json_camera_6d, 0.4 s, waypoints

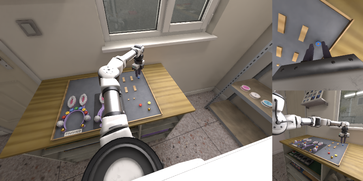R 17 -142 851, 0 66 75, 60 -60 53, 27. Base. Camera 597, 0 -66 -75
{"arm": {"position": [0.017, -0.142, 0.851], "rotation": [-0.803, -0.448, 0.394, 0.596, -0.600, 0.533], "gripper": 0.027}, "base": [0.000, 0.000, 0.000]}

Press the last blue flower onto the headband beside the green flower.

{"arm": {"position": [0.019, -0.124, 0.871], "rotation": [-0.803, -0.452, 0.389, 0.597, -0.605, 0.527], "gripper": 0.028}, "base": [0.000, 0.000, 0.000]}
